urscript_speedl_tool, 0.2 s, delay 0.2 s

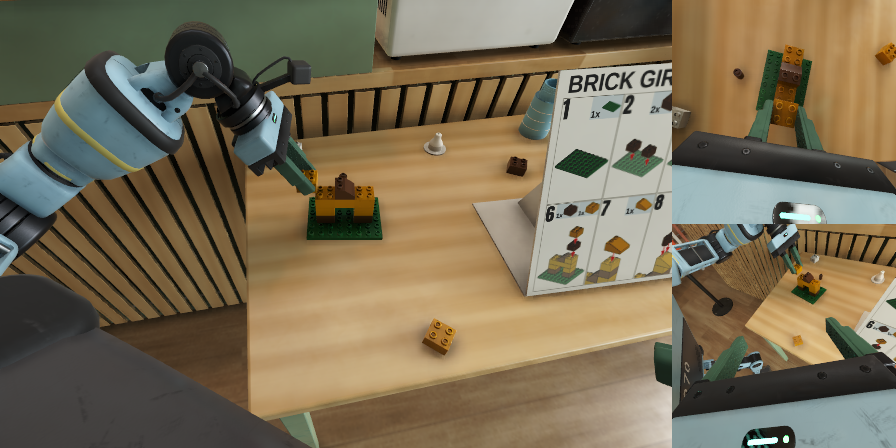R 204 161 93, -64 57 51, 63 1 78, 110. L -46 339 383, 52 86 0, 1 0 -100, 31. Base. Camera 436, 0 76 65, 100 0 0

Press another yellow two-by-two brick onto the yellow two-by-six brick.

speedl(in_tool([0.000, 0.000, 0.000, 0.00, 0.00, 0.00]), a=5) # right
rq_move(0) # right
speedl(in_tool([0.038, 0.000, 0.032, -0.11, 0.00, -0.07]), a=5) # left
rq_move(255) # left
set_base([0.000, 0.000, 0.00])
